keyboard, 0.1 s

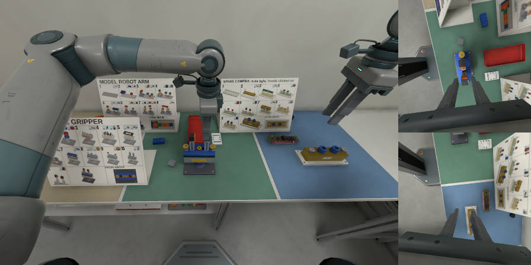R 438 301 363, 0 100 0, 24 0 97, 38. L 24 381 365, 0 100 0, 0 0 100, 38. Base. Head 0 46. Camera 608, 0 72 69, 100 0 0

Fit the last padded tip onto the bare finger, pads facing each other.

L> a26 r7
